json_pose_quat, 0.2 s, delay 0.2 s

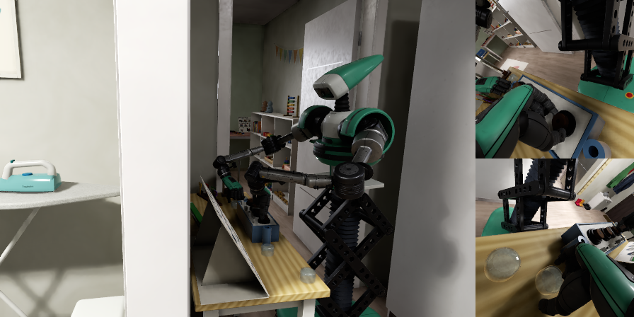R 432 -264 27, 0 0 -100, -58 82 0, 45, tips 15 6 125, 15 88 126, 6 44 75, -10 40 66, -21 39 60. L 408 114 93, -1 2 -100, 55 83 1, 14, tips 15 -26 124, 16 -65 125, 7 -45 63, -10 -42 56, -22 -42 51. Base. Camera 826 1310 549, -24 -95 -18, -97 24 3
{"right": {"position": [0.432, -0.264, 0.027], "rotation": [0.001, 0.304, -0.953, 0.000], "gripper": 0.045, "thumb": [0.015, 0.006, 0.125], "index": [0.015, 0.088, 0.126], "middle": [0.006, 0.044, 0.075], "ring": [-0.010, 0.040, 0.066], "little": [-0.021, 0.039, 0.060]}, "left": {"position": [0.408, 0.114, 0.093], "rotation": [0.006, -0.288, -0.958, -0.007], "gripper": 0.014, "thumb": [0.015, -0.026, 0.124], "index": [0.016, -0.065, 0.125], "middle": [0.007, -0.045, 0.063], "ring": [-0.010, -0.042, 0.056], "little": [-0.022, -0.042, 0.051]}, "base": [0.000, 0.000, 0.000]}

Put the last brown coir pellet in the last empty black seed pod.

{"right": {"gripper": 0.034, "thumb": [0.015, 0.013, 0.125], "index": [0.015, 0.079, 0.126], "little": [-0.021, 0.039, 0.059]}, "left": {"position": [0.408, 0.114, 0.092], "rotation": [0.005, -0.288, -0.958, -0.007], "gripper": 0.000, "thumb": [0.016, -0.042, 0.120], "index": [0.018, -0.049, 0.120], "middle": [0.007, -0.044, 0.063]}}
